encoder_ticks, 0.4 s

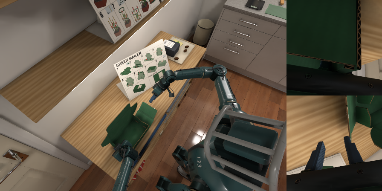R joints 90 60 -87 105 100 -64 47, 495 -200 961, 24 44 -86, 2 89 46, 40. L joints 95 46 -112 115 46 -63 84, 522 172 877, 60 -2 -80, 3 100 -1, 9. Torso joints 349. Base. Camera 247 281 1863, 30 -44 -85, -83 -55 0
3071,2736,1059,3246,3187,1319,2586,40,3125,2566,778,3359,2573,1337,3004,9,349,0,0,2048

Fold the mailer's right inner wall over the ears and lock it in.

2993,2727,1025,3228,3236,1507,2527,56,3117,2564,769,3358,2547,1343,3024,0,350,0,0,2048
